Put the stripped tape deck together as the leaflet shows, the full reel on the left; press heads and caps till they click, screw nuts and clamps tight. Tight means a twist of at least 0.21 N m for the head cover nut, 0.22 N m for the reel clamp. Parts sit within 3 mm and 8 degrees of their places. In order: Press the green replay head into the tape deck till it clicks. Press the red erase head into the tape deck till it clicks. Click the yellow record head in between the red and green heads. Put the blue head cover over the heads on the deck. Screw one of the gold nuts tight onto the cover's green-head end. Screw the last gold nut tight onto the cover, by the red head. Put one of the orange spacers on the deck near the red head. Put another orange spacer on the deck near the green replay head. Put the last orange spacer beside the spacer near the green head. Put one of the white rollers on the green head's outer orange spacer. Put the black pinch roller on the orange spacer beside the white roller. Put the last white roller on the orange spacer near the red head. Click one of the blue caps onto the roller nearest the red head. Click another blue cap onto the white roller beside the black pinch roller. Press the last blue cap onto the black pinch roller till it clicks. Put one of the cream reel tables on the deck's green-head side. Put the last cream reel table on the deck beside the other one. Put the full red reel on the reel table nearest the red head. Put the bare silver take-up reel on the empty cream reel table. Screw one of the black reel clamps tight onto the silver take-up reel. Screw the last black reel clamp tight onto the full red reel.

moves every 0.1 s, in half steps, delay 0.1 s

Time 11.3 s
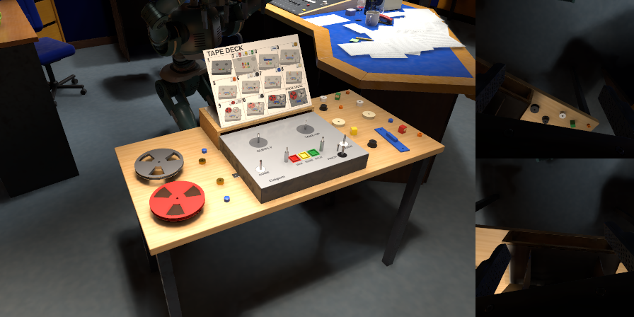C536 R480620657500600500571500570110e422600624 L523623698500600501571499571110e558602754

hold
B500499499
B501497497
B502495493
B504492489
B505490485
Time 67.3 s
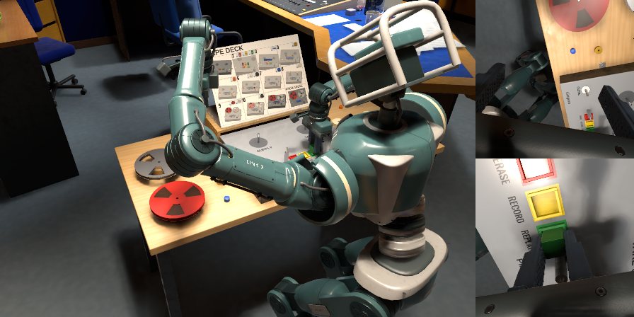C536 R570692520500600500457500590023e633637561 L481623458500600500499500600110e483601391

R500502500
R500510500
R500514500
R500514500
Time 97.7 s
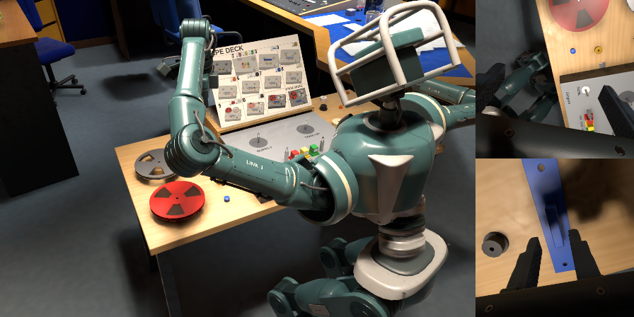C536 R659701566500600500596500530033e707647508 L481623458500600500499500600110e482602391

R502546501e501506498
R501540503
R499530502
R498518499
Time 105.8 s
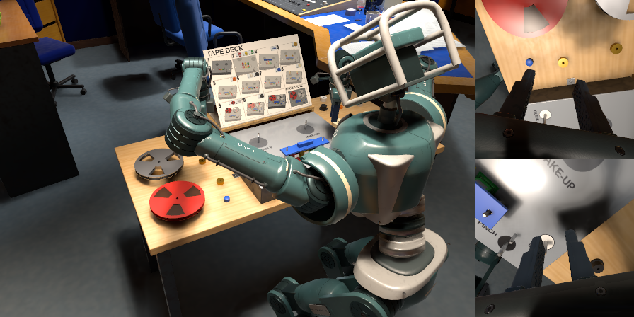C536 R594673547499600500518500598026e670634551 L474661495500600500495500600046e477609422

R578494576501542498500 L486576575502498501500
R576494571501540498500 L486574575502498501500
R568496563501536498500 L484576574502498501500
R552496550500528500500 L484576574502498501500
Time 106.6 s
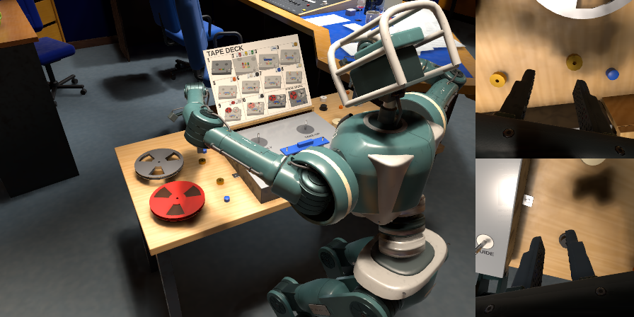C536 R616671568500600500557500582026e684639542 L468694525500600500492500600046e485629454

L494538524
L496520509
R500500500 L498506504
hold
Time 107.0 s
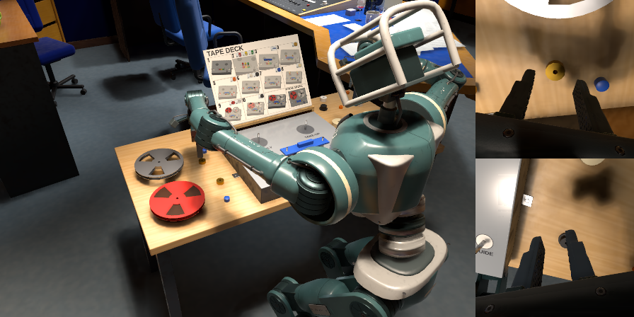C536 R616671568500600500556500583026e684639542 L467701529500600500491500600046e487633458

hold
L502510501
L504524502
L504540500
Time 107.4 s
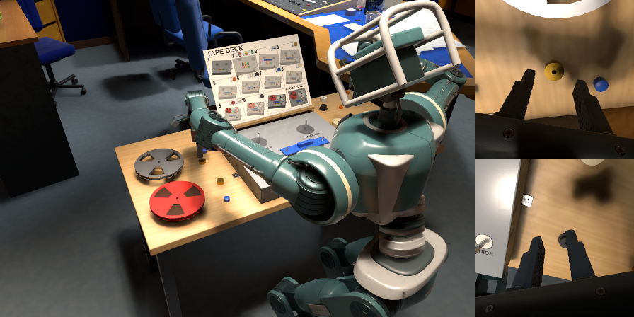C536 R616671568500600500556500583026e684639542 L467702530500600501491499600046e487635458

L504546502
L504542502
L502532501
L498516499
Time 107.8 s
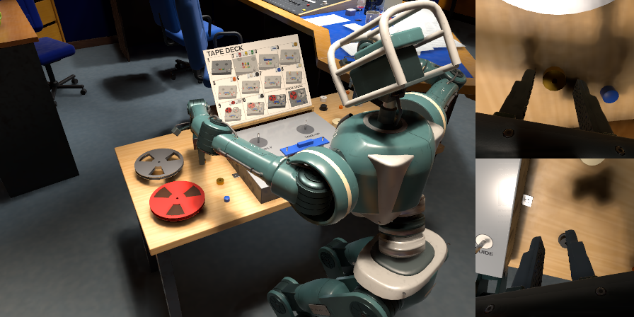C536 R616671568500600500556500583026e684639542 L468711530500600500491500600046e488639459

hold
hold
hold
L500500500500500500460
L500500500500500500460
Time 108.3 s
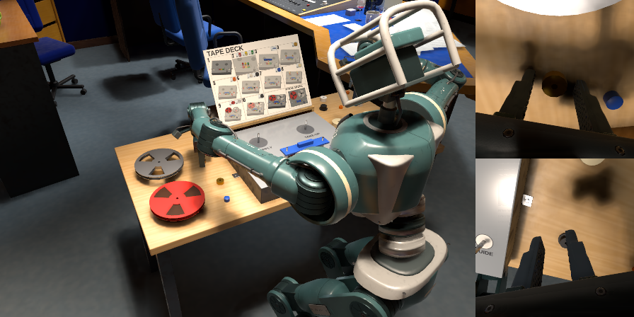C536 R616671568500600500556500583026e684639542 L468712530500600500491499600045e488639459

L500500500500500500460
L500500500500500500464
hold
hold
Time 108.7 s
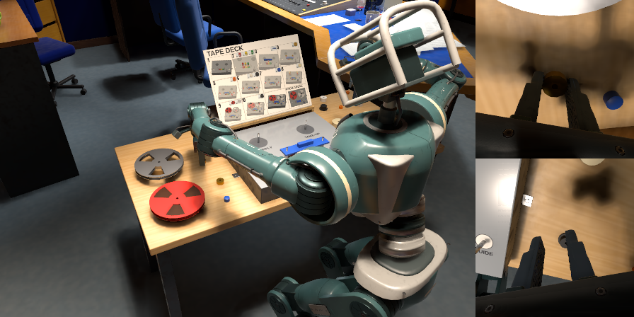C536 R616671568500600500556500583026e684639542 L468712530500600501491499600027e488639459

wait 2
L502484501
L509466500
L527446499
L549436498e496446485
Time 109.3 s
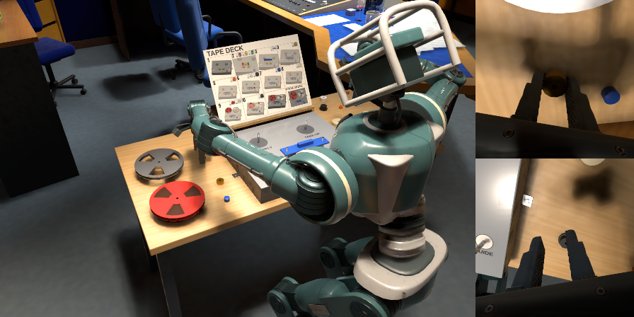C536 R616671568500600500556500583026e684639542 L469707530500600501491499600027e487635458

L567432497e498442484
L578436493e502442486
L587446493
L593456493
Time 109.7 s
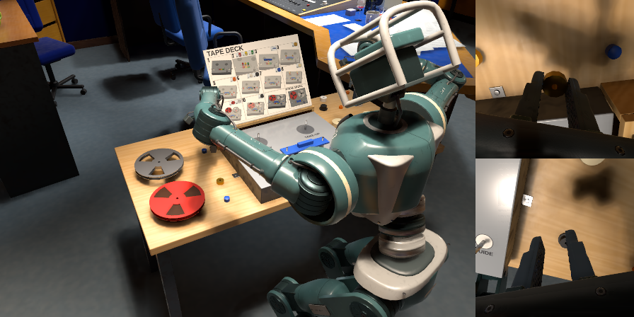C536 R616671568500600500556500583026e684639542 L486692529499600501491499600027e487623455

L598466496
L601472495
L601476495
L601476495
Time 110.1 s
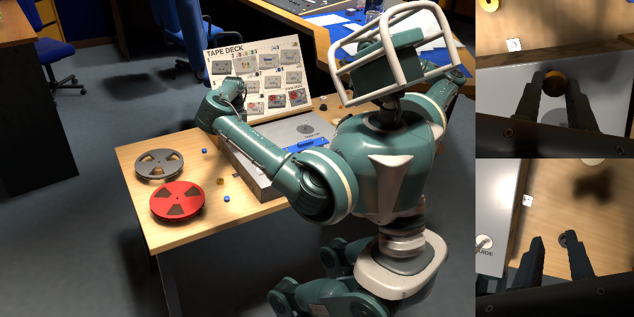C536 R616671568500600500556500583026e684639542 L504687528500600501491499600027e491616456

L601476495
L604478494
L604476494
L601476495
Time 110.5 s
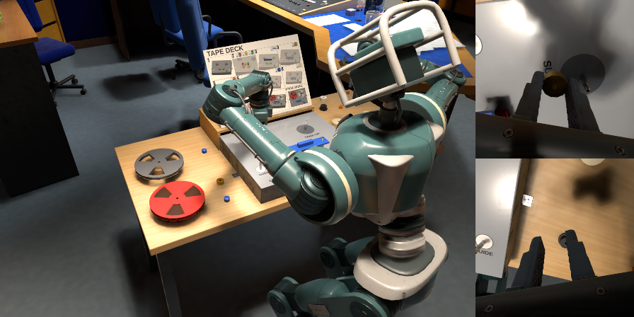C536 R616671568500600500556500583026e684639542 L526682526500600501491499600027e497610460

L601476495499498497500
L602478493
L604478494
L601480495
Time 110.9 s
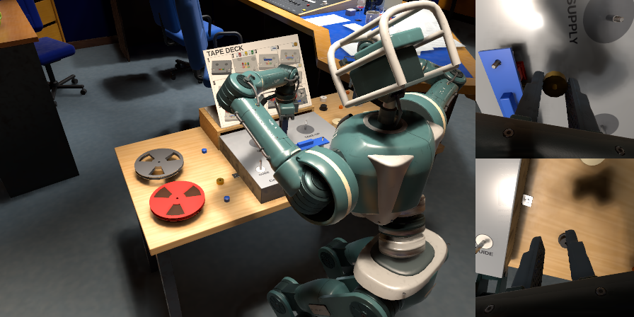C536 R616671568500600500556500583026e684639542 L548677525501600500491500600027e507606465

L601484495
L601490495
L588494493
L572500495
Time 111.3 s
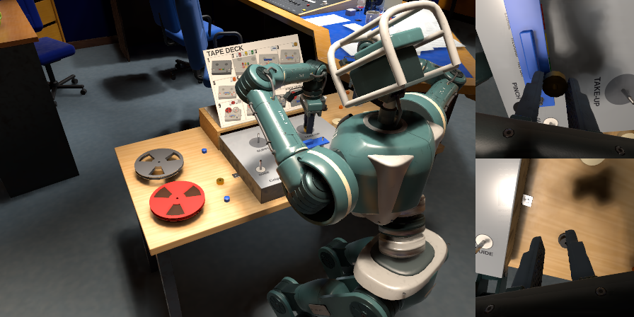C536 R616671568500600500556500583026e684639542 L569674524501600500491500600027e520604471

L545512498
L522520499
L506516501
hold
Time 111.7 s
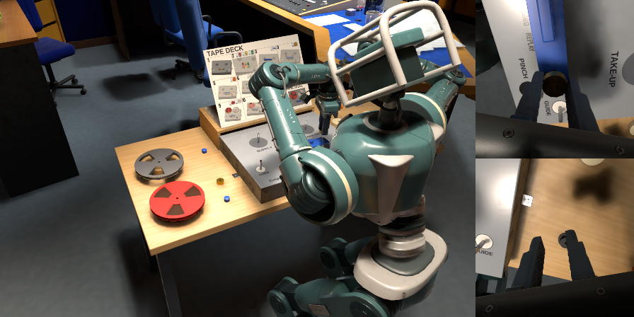C536 R616671568500600500556500583026e684639542 L577676524501600500491500600027e524605473

hold
hold
L501508498
L503516499
L503520499
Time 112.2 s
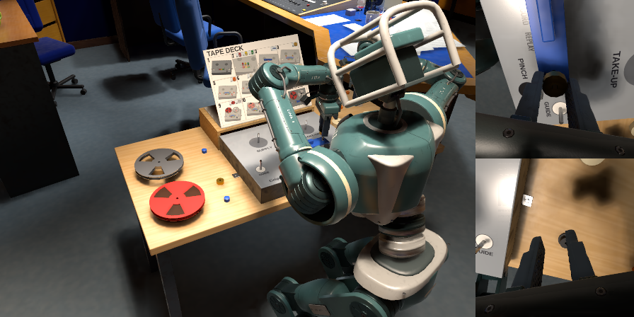C536 R616671568500600500556500583026e684639542 L578677523501600500491500600027e524606473

L500516500
L500510500
hold
hold
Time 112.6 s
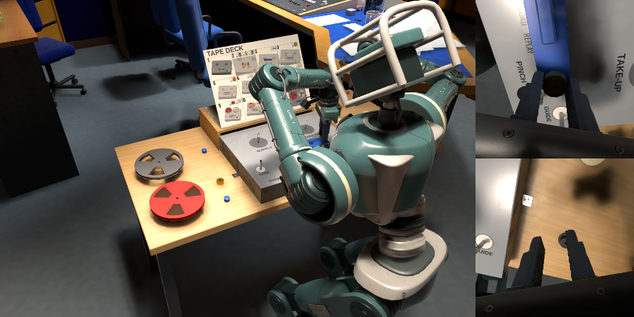C536 R616671568500600500556500583026e684639542 L578680523501600500491500600027e524607474

hold
L500504500
L500510500500508500500
L500508500500544500500
L500504500500582500500
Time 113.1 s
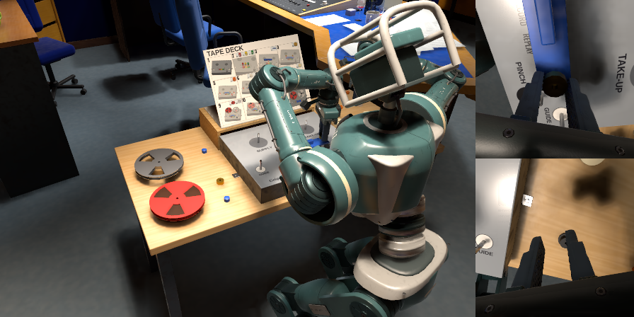C536 R616671568500600500556500583026e684639542 L578681523501600500496500600027e524608475

L500504500500602500500
L500504500500608500500
L500504500500608500500
L500504500500608500500
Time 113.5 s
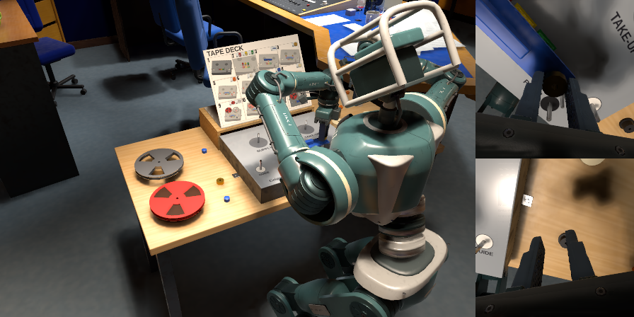C536 R616671568500600500556500583026e684639542 L578681523501600500564499577027e521613476

L500504500500608500500
L500504500500608500500
L500504500500608500500
L500504500500608500500
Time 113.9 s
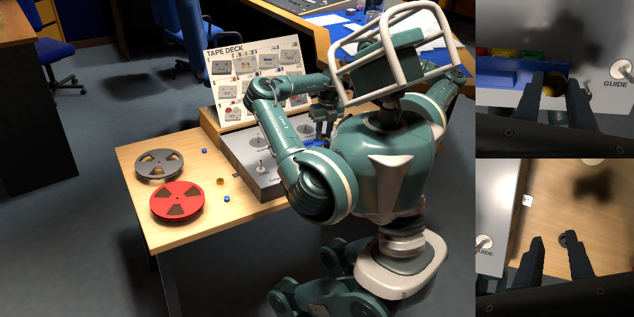C536 R616671568500600500556500583026e684639542 L578681523501600500599499510027e519618477

L500504500500608500500
L500504500500608500500
L500504500500608500500
L500504500500608500500
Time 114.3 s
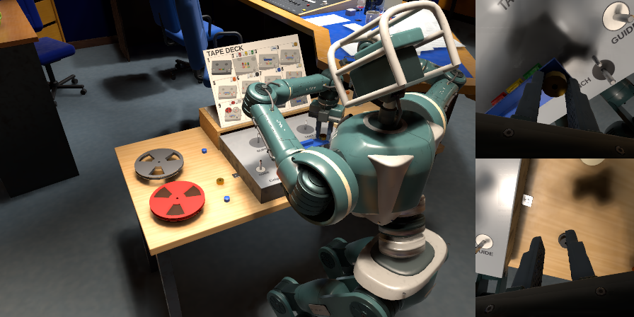C536 R616671568500600500556500583026e684639542 L578682524501600500578500437027e518622478

L500504500500610500500
L500504500500608500500
L501502498500608500500
L501502498500608500500
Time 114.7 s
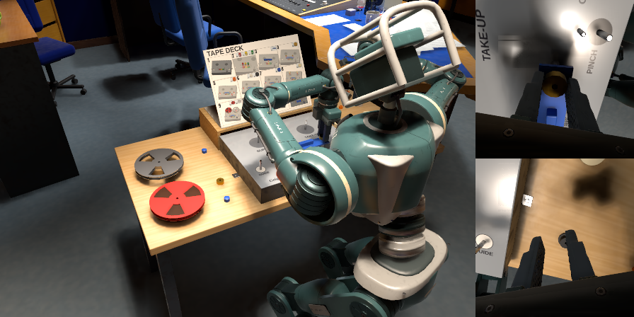C536 R616671568500600500556500583026e684639542 L578682524501600500512500401027e518626479

L501502498500608500500
L501502498498608499500
L501502498498608499500
L501502498500608500500
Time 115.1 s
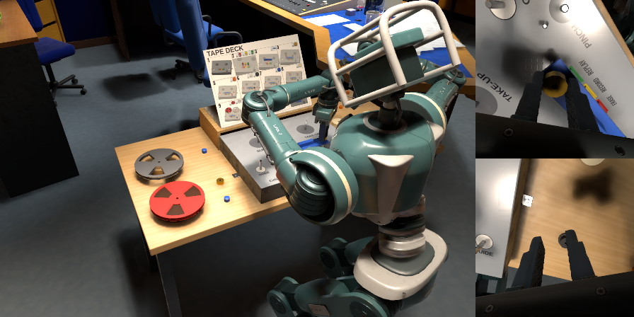C536 R616671568500600500556500583026e684639542 L578682524501600500438501422027e517629479

L501502498500608500500
L501502498498608499500
L501502498498606499500
L501502498500606500500
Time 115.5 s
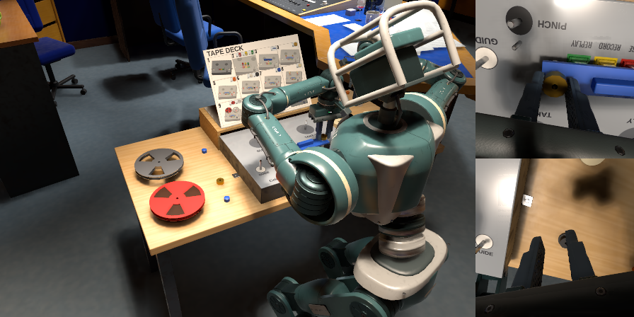C536 R616671568500600500556500583026e684639542 L578682524501600500401501488027e517631480

L501502498500608500500
L501502498500602500500
L501502498500564500500
L501502498498524499500
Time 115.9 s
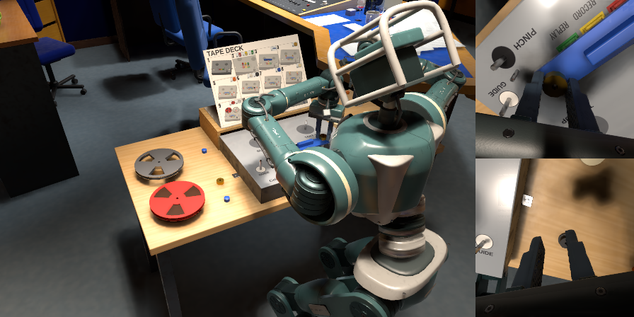C536 R616671568500600500556500583026e684639542 L578682524501600501418500558027e517632480

hold
hold
L501504498500500500515
hold
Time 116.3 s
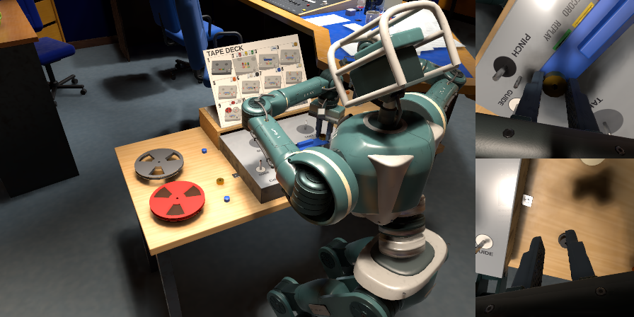C536 R616671568500600500556500583026e684639542 L578682524501600500421500561028e517633480

hold
hold
L497498501500492500500
L499498502500456500500
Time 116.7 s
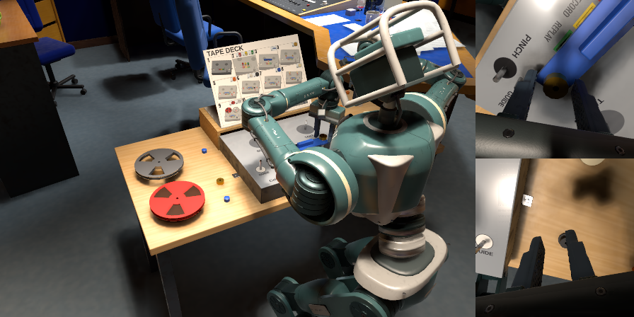C536 R616671568500600500556500583026e684639542 L578682523501600501421500561042e517633480

L500500500500418500500
L500500500500398500500
L500500500500396500500
L500500500498396499500
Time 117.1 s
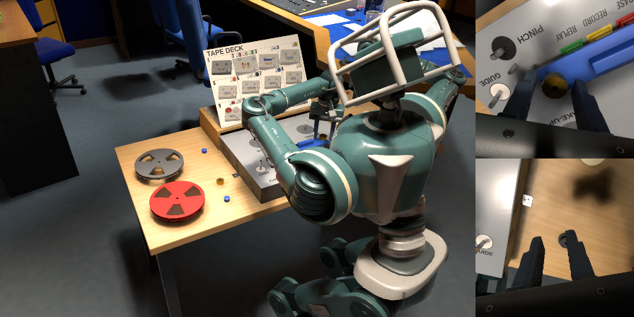C536 R616671568500600500556500583026e684639542 L578682523501600501400501507042e517631480

L500500500498394499500
L500500500500394500500
L500500500500396500500
L500500500500396500500e500480496
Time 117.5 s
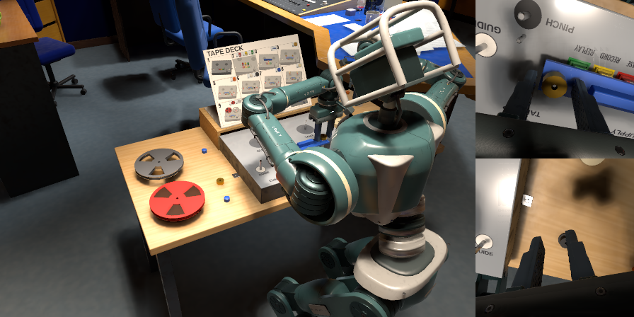C536 R616671568500600500556500583026e684639542 L578682523501600500423501436042e517629479

L500500500500394500500
L500500500500394500500
L500500500500396500500
L500498500500396500500
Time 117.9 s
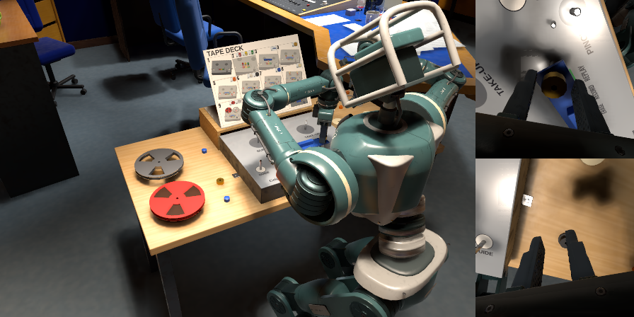C536 R616671568500600500556500583026e684639542 L578682523501600500489500401042e517625479

L500500500500394500500
L500500500500394500500
L500500500500394500500
L500500500500396500500
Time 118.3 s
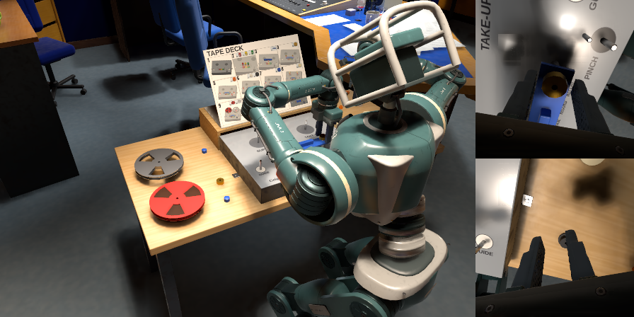C536 R616671568500600500556500583026e684639542 L578682523501600500561499421042e518622478

L500500500500396500500
L500500500500396500500
L500500500500394500500
L500500500500394500500
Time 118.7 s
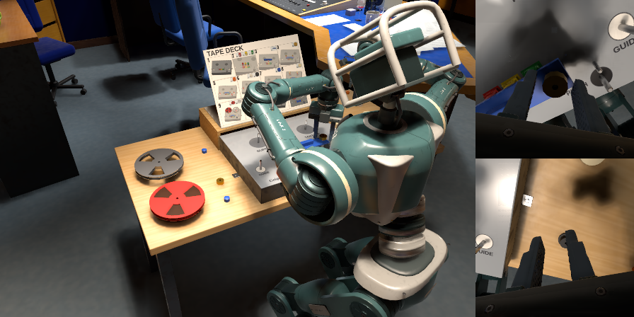C536 R616671568500600500556500583026e684639542 L578682523501600501599499486042e519619477

L500500500500396500500
L500500500500396500500
L500500500500396500500
L500500500500394500500
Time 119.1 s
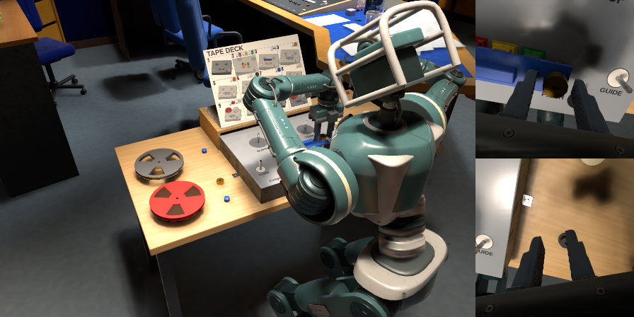C536 R616671568500600500556500583026e684639542 L578682523501600501575499566042e520614476

L500498500500394500500
L498500499498396499500
L499500502500396500500
L499500502500394500500
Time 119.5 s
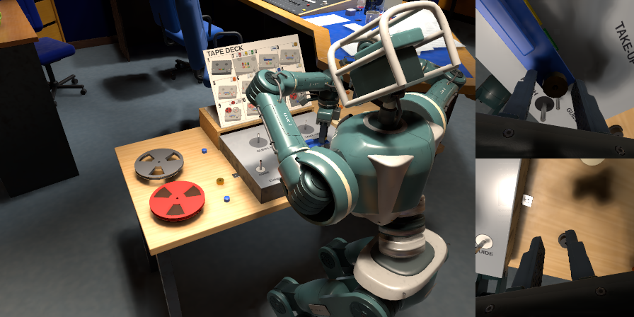C536 R616671568500600500556500583026e684639542 L578682523501600500518500598042e523609475

L500498500500402500500
L500498500500438500500
L500500500
hold
